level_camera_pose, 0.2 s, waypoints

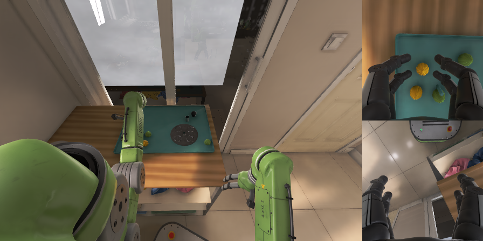R 252 603 174, 0 100 0, -91 0 42, 126, tips 18 -74 147, 18 74 147, -18 74 147, -18 -74 147. L -291 588 459, -37 93 -1, -2 0 100, 43, tips 18 29 147, 18 -29 146, -18 -30 147, -18 30 147. Base. Head 25 46. Camera 663, 0 72 70, 100 0 0
R563651293500600500409500542126t500500500i500500500m500500500r500500500 L427647365463593499498500600043t500500500i500500500m500500500r500500500 B500500500 E500500

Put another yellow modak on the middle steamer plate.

R563651294 L427649365463593499498500600042t500500501r500499500 E499500
